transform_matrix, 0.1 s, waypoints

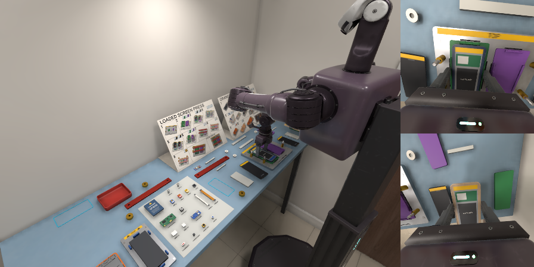R 453 -396 90, 0 0 -100, 14 -99 0, 64. L 411 -52 35, 0 0 -100, 20 -98 0, 79. Base. Camera -253 808 774, 72 -47 -51, -55 -84 -1
right matrix: 0.990 0.141 -0.003 0.453 0.141 -0.990 0.003 -0.396 -0.002 -0.003 -1.000 0.090; gripper: 0.064
left matrix: 0.979 0.203 0.004 0.411 0.203 -0.979 0.001 -0.052 0.004 0.000 -1.000 0.035; gripper: 0.079
base: 0.000 0.000 0.000

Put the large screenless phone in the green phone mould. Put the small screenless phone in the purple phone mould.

right matrix: 0.990 0.144 -0.001 0.451 0.144 -0.990 0.002 -0.375 -0.001 -0.002 -1.000 0.091; gripper: 0.055
left matrix: 0.981 0.194 -0.003 0.411 0.194 -0.981 0.001 -0.050 -0.002 -0.002 -1.000 0.052
base: 0.000 -0.001 -0.001
